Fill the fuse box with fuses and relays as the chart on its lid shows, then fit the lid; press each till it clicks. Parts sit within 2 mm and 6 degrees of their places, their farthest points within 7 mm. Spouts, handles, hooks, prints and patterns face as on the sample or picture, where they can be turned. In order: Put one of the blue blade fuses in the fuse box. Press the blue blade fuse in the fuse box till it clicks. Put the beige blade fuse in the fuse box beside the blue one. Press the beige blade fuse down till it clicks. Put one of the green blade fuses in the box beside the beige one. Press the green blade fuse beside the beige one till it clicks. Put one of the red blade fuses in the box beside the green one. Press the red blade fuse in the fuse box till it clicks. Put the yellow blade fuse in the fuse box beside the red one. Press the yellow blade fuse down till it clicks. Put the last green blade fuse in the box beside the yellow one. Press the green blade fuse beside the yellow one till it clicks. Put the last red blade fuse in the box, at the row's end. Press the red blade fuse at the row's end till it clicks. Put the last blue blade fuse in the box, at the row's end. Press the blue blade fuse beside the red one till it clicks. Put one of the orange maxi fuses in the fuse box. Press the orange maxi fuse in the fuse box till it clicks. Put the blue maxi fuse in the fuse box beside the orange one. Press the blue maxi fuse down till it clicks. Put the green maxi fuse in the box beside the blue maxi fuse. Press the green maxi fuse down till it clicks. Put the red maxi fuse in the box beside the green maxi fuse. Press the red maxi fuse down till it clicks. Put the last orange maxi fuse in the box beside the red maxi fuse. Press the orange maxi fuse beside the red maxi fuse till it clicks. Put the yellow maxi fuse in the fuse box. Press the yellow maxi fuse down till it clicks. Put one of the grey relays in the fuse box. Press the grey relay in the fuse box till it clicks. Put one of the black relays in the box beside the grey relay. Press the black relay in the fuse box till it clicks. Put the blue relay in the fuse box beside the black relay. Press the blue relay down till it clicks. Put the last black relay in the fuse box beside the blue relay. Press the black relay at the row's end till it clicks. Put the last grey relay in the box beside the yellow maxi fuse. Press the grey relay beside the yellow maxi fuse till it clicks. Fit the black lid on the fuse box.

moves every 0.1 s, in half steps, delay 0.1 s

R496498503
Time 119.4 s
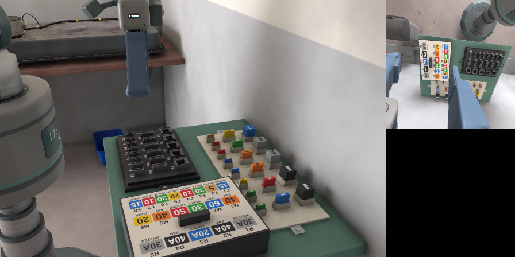C528 R478562401500600500489500599090e404454443

B500496500
B501487500
B502475500
R500498496 B503462499
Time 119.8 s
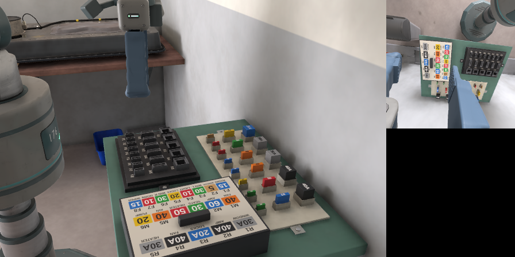C528 R478562399500600500489500599090e404454441

B504450499
B505441499
B505436500
B506433499
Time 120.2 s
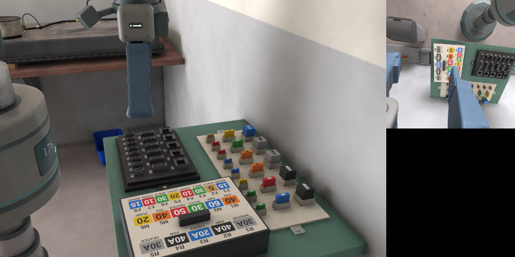C528 R483562377500600500489500599090e408454423

B506432499
B505435499
B504440500
B504449499
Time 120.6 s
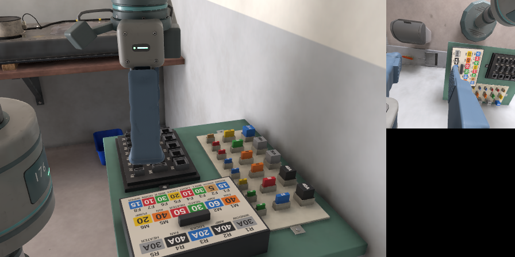C528 R488562350500600500489500599090e413454396

B503459499
B502472499
B501484500
hold
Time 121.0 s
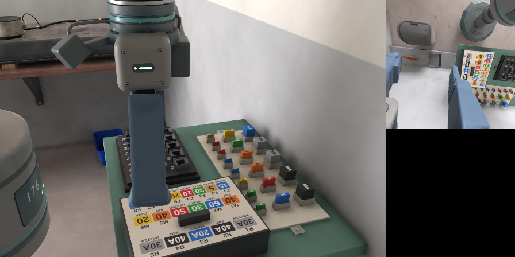C528 R490562335500600500490500599090e416454379

hold
hold
hold
R499498502500500500460
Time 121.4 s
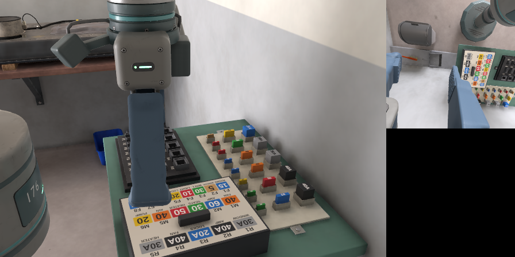C528 R490562335500600500489500599090e416454378

R501494519502498501460
R506490540504494500460
R515488569506490501460
R522490594506486501460
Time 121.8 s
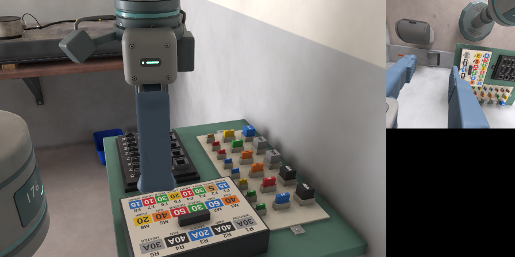C528 R491561340500600502487498599056e416454379

R526492612508484502475
R527492614511484501500
R525492614511484501500
R524494611511486501500
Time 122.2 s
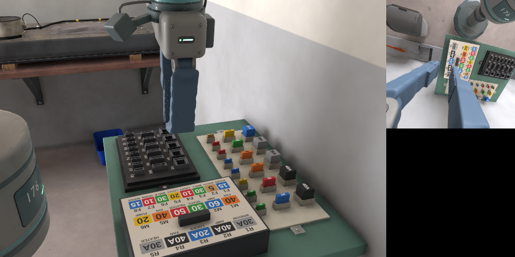C528 R497559362498600507476492597025e417453385

R521494595510488503500
R517496575508490502500
R509496546
R503496524
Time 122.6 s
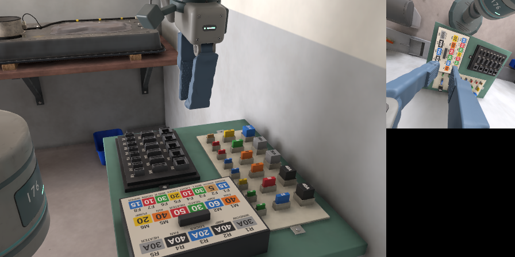C528 R502559379495599512469487594025e420454389

R500496509503500499500
R498498504
hold
hold
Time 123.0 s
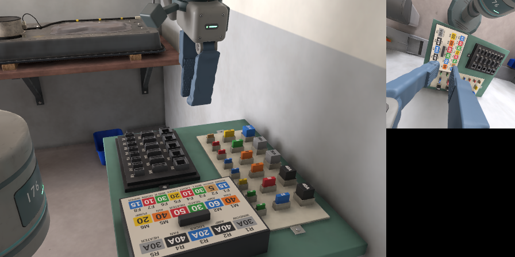C528 R502559381496599513468486594025e421454390

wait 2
R496496503
hold
R495496502
hold
R497496501
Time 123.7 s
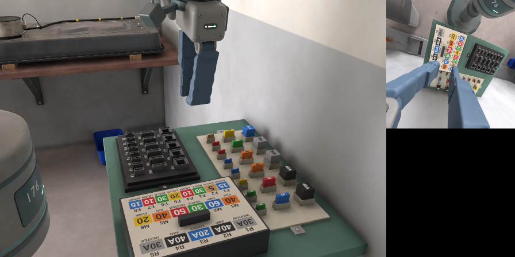C528 R501559381496599513468486594025e420454390

hold
R499500502
R497508501e504512500
R497518501e504522500
R497528501e504534500
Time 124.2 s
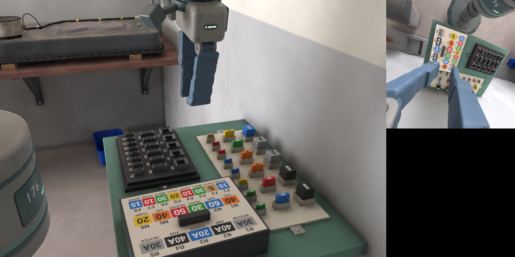C528 R502559381496599513468486594025e420454390

R497536501e504542500
R497546501e507548499
R496552503e507548499
R499550502e507548499
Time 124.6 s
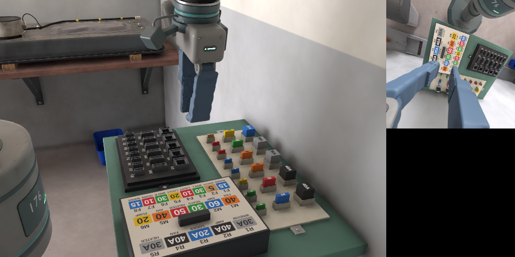C528 R502567381495599513468486594025e420462390

R497544501e504548500
R497542501e504548500
R497542501e504546500
R499542502e504546500
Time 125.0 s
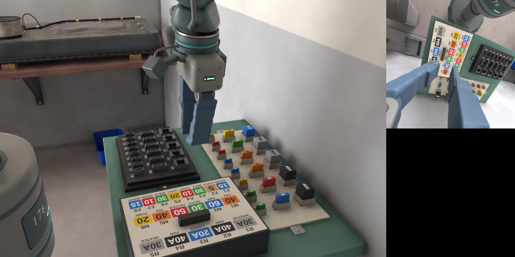C528 R502577381495599513468486594025e421471390

R499540502e504546500
R497542501e504546500
R497540501e503546499
R497542501e504546500
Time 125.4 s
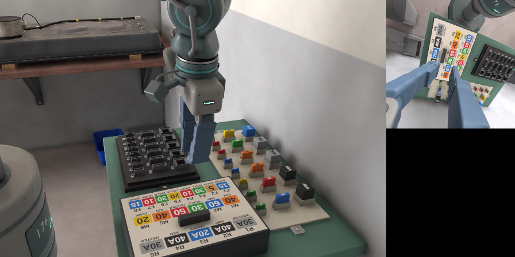C528 R502587381496599513468486594025e421480390

R497542501e504546500
R496542503e504546500
R497542501e504546500
R499540502e504546500
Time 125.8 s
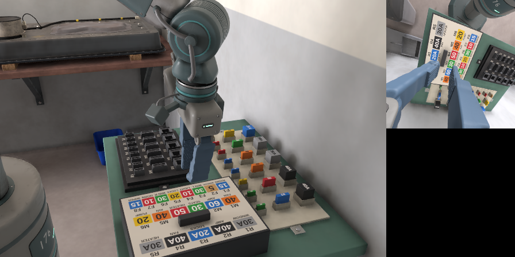C528 R501596381495599513468486594025e421489390

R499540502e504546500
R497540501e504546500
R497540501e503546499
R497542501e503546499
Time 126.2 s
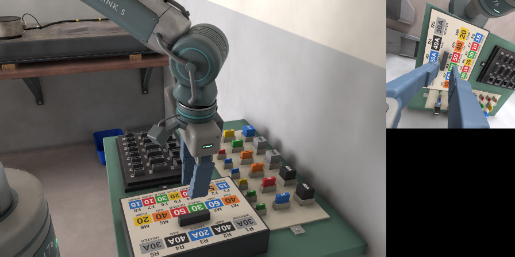C528 R502605381495599513468486594025e421498390

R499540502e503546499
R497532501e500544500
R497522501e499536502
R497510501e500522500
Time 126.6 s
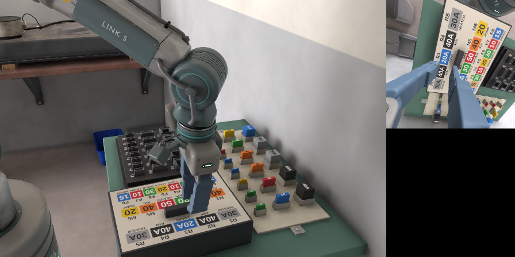C528 R502613381495599513468486594025e421507390

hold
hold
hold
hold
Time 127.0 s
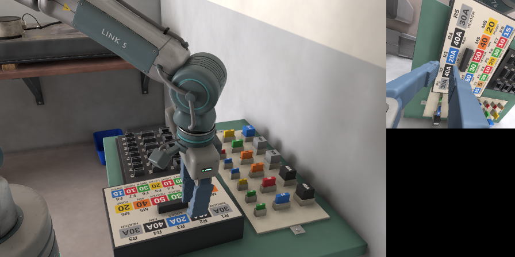C528 R502614381496599513468486594025e420510390

hold
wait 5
R483498516500498500500
R465498531
R449504548
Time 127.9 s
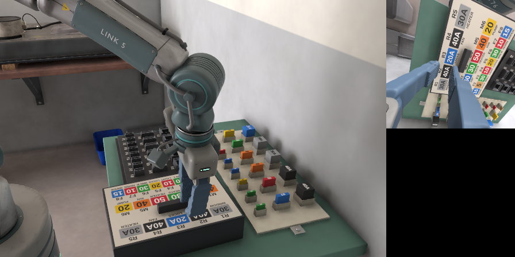C528 R500615383495599514468486594025e419510391

R446512550500498500500
R462514536
R483512516
hold
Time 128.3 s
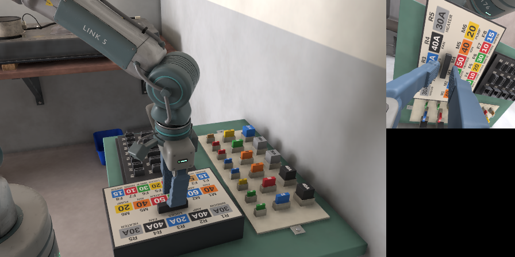C528 R491617391496599513467486593025e412507394

R497502501
hold
hold
R500512500
R501524498503502499500
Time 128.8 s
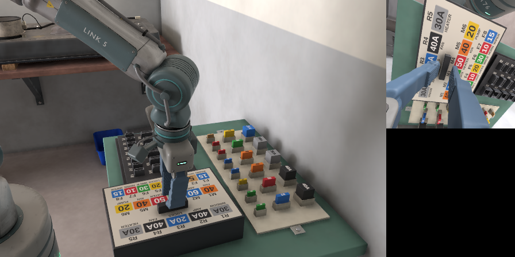C528 R491618391495599513467486593025e412507394

R499530497
R497524496
R498512499
hold
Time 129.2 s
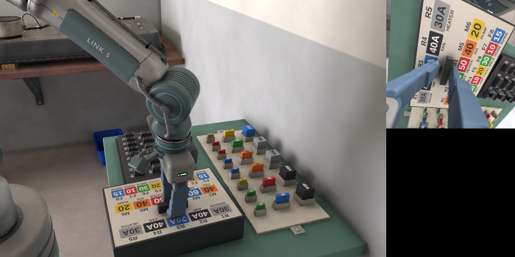C528 R491623391495599515468485593025e415508393

hold
R498498499498500499475
hold
hold
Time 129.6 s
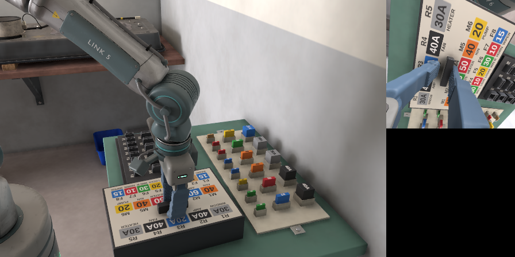C528 R491624390496599514468485593025e415508393

hold
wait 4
R499494502
R499490502
R497488501
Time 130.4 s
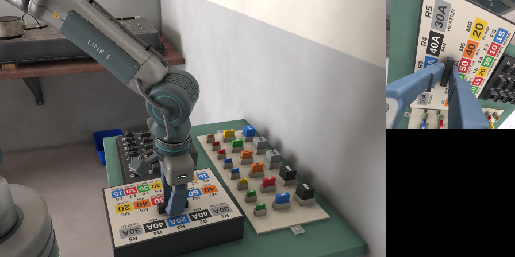C528 R491624390496599514468485593015e415508393

hold
hold
R499498502
R499502502
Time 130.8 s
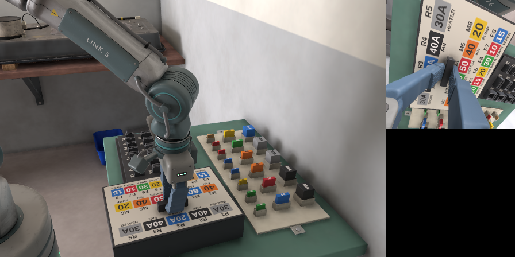C528 R491623390496599514468486593015e415508393

R499506502502500501511
hold
hold
hold
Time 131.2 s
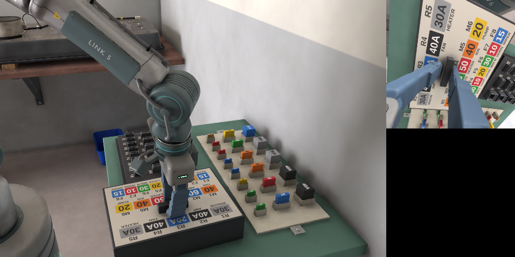C528 R492624391495599515468485593026e416508393

hold
hold
R497472501
R497448505500500500503
R507446517500510500503
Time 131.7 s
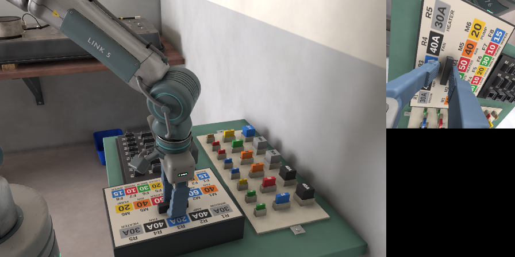C528 R492621391495599515468485593026e415508393

R519468533502522501500
R537488558506542501500
R550496579509560500500
R561502594509574500500
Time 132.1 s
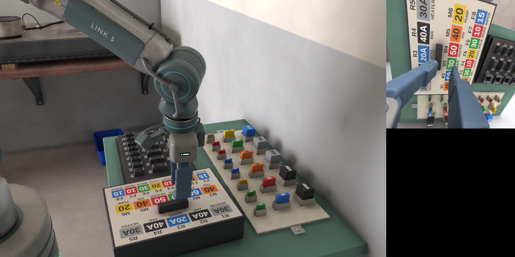C528 R497615399498598518488482598029e414507395

R564506596510580499500
R566510597511582497500
R566514597510582494500
R566516597508580493500
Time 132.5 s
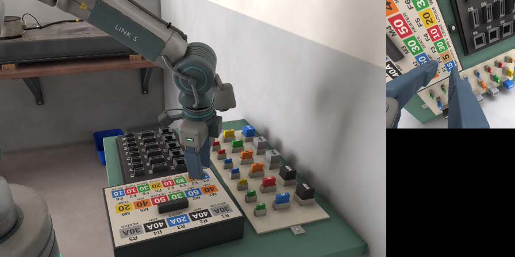C528 R510617418509597522541476588029e419509400

R565520594509580491500
R566522592508580489500
R564526589506576489500
R553530574505562491500
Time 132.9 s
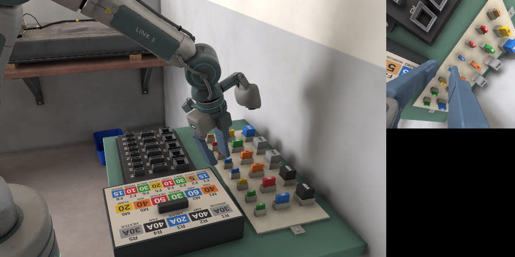C528 R523622437525595517580470552029e425512407

R539530555502546492500
R521522529501526494500
R509512514
hold
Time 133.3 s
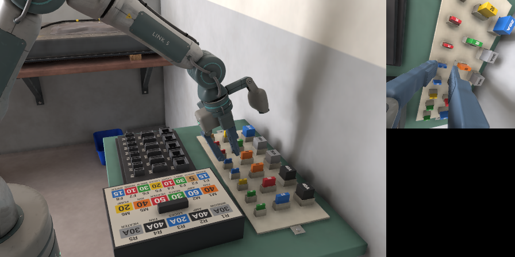C528 R530627447532594510590466527029e432517415

hold
hold
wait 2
R497498496
R498498495
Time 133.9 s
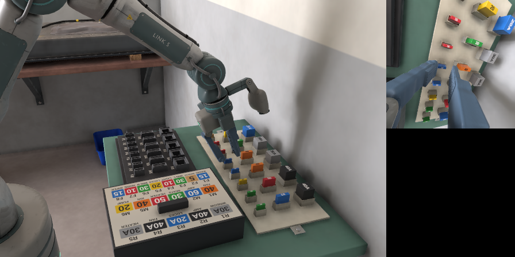C528 R531628448533594510590466527029e432517416

hold
hold
hold
R496506500501502498500
R493516501
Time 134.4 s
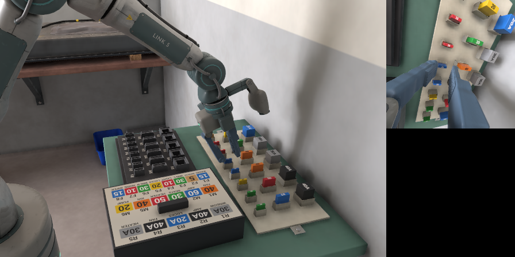C528 R531628447533594510590466527029e432517415

R491522500502502501500
R494520499
hold
R496502498
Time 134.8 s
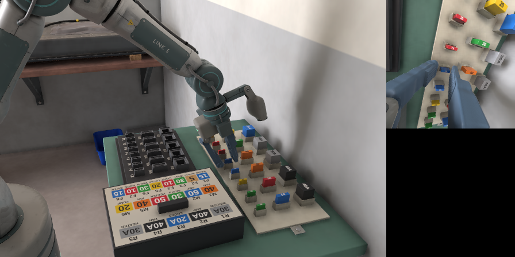C528 R530632447533594510590466526029e433518416

hold
R498498499500500500471
hold
hold
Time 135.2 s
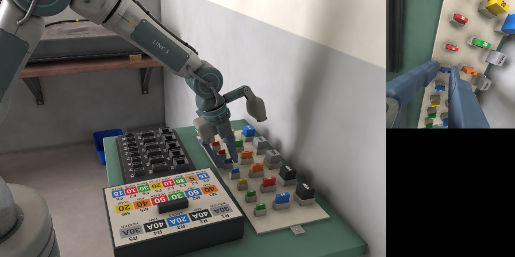C528 R530633447533594510590466526020e433518416

hold
hold
hold
R498478499
R496460500
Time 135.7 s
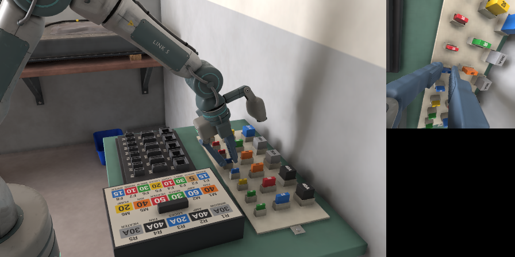C528 R530632447533594510590466526018e434518416

R484454505
R467464514
R440474527499500497500
R416478539
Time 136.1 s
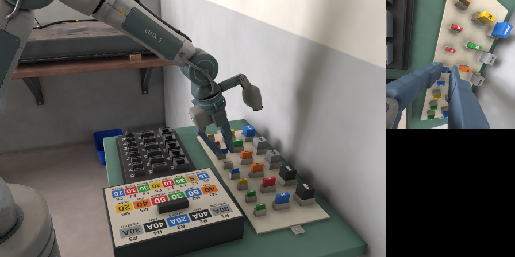C528 R525625449533594511590465526018e428515415

R399482543
R396488546
R396492546502500501500
R397494549
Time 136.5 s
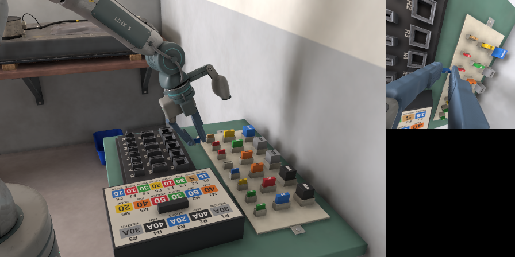C528 R505622458535593510590464526018e415509416

R396496546
R396498546500500500500
R396500546
R397500549
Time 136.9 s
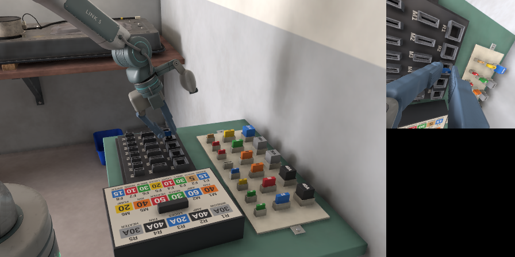C528 R485622468536593510589463526018e402505415

R397502547502498501500
R398504545
R411506538502500501500
R431508531
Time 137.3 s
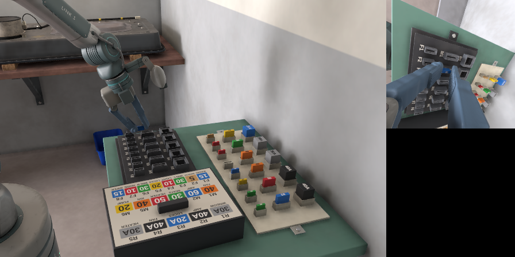C528 R464623477536593511589462526018e394503414

R458508518
R480506507
R493502501
hold
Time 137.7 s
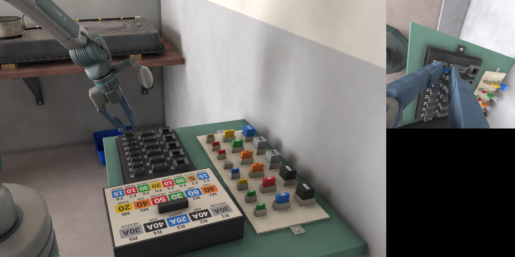C528 R457624481536593511589463525018e392503414

R498498499
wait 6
R499498497501498498500
R500500496
R498502495500498500500
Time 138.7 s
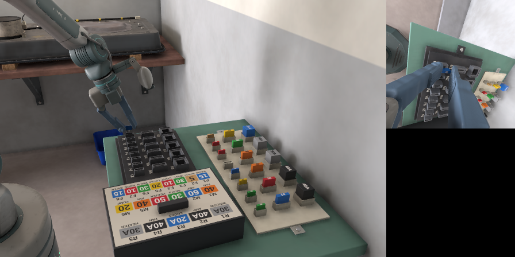C528 R457625481536593511589463526018e392503415

R497506496
R498512499
R498516499
R498522499
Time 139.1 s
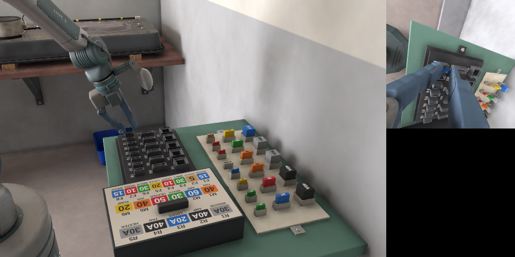C528 R457626481536593511589463527018e392504415

R496528498
R496526498
hold
hold
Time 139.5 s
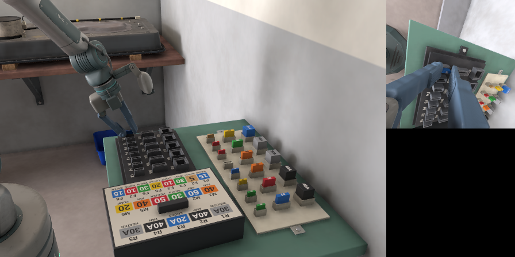C528 R457628481536592512589462526018e393504417

R498510499
R498500499499500502510
R498498499
hold
hold
